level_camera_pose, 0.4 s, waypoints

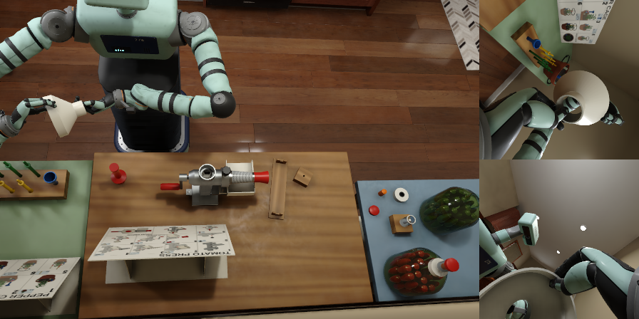R -434 1038 582, 82 35 45, 31 -94 17, 0, tips 12 35 104, 16 44 105, 3 44 104. L -386 1103 640, -72 -69 -12, 64 -72 27, 0, tips 26 -50 98, 15 -42 103, 4 -36 101. Base. Camera 2173, 11 92 38, 99 -12 0
R391759396582535545531406517000t500500500i500500500m500500500 L404776410428431488564428527000t500500500i500500500m500500500 B500500500

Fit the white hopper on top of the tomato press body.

Rt503517492i501487494m500496498 L403776410428431488564428527000t490491495i502513494 B514517502
